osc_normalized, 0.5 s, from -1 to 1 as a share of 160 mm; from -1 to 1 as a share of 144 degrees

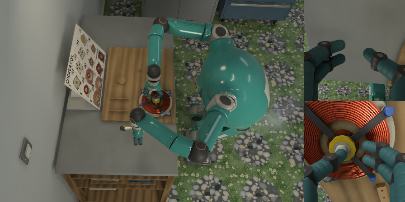R 417 77 79, -2 1 -100, 98 -19 -2, 21, tips 0 -19 144, 12 19 147, -12 19 147. L 471 369 145, -1 0 -100, 12 -99 0, 26, tips 0 22 145, 12 -21 146, -12 -21 146. Base. Camera 410 985 1552, 0 -51 -86, -100 -8 4

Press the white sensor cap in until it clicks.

[0.000, -0.001, 0.102, 0.000, 0.000, 0.000, -0.13, 0.000, -0.198, -0.012, 0.000, 0.119, 0.001, 0.000, 0.119, 0.001, 0.000, 0.000, 0.000, 0.000, 0.000, 0.000, 0.60, 0.000, 0.000, 0.000, 0.000, 0.000, 0.000, 0.000, 0.000, 0.000, 0.000, 0.000, 0.000]
